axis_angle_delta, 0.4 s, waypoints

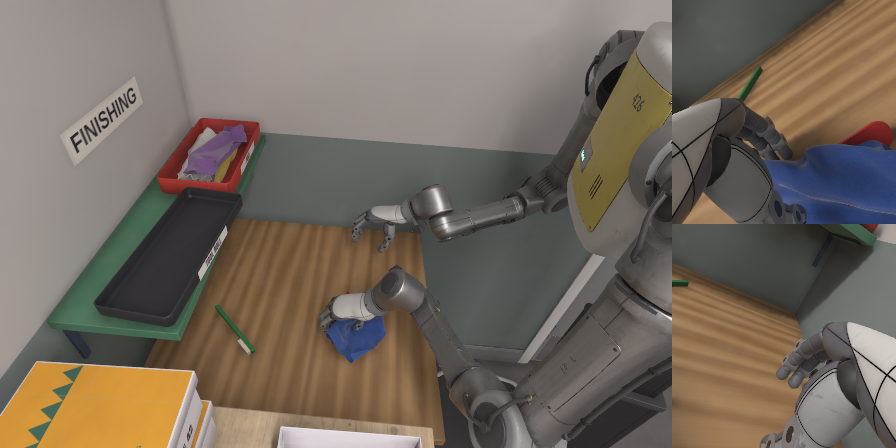R 506 -143 114, 21 13 -97, 97 -11 19, 59, tips 12 14 134, 25 89 135, 7 89 135, -11 89 131. L 500 89 33, 5 -6 -100, -98 -21 -4, 48, tips 13 -19 134, 25 -83 135, 7 -83 135, -11 -83 131. Base. Camera 363 647 885, 22 -71 -66, -94 -33 4

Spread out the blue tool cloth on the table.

right position: 0.0 0.0 0.0; gripper: 5.9; thumb: 0.0 0.0 0.0; index: 0.0 -0.1 0.1; middle: 0.0 0.0 0.0; ring: 0.0 0.0 0.0
left position: -0.3 0.4 2.9; rotation: 0.22 -0.12 -0.97 0.9; gripper: 5.0; thumb: 0.0 0.1 0.0; index: 0.0 0.0 0.0; middle: 0.0 0.0 0.0; ring: 0.0 0.0 0.0
base: 0.0 0.0 0.0
